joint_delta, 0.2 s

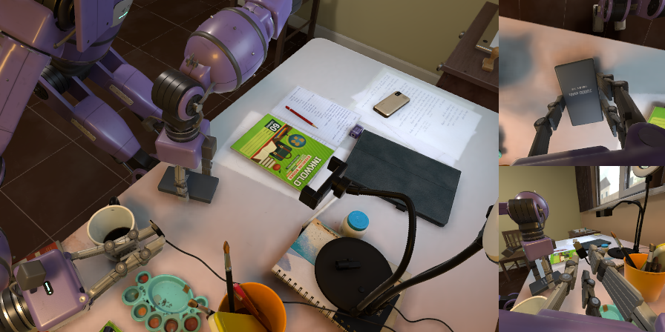R joints 15 51 50 81 134 -93 122, 453 -488 911, 53 85 -6, 79 -52 -33, 13. L joints 126 9 -87 87 89 -79 114, 400 -279 777, 0 0 -100, -14 99 0, 65. Torso joints 308. Camera 659 -656 1406, -19 59 -78, 92 38 6

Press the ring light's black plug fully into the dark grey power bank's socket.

R500500501502501501501487 L523517520510530499493490 T499
